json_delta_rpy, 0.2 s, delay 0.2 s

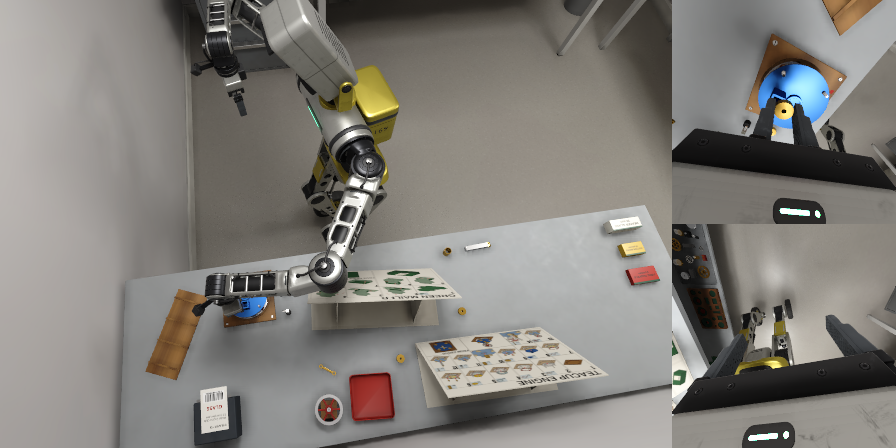R 290 -200 330, 0 0 -100, -1 -100 0, 110. L 520 346 124, -1 -1 -100, -3 -100 1, 24. Base. Camera 346 657 1329, -16 -33 -93, -92 40 2

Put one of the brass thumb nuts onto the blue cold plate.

{"left": {"position": {"x": 3.6, "y": 1.1, "z": -16.4}, "rotation": {"roll": 0.0, "pitch": -0.1, "yaw": 0.6}, "grip": 0.14}}
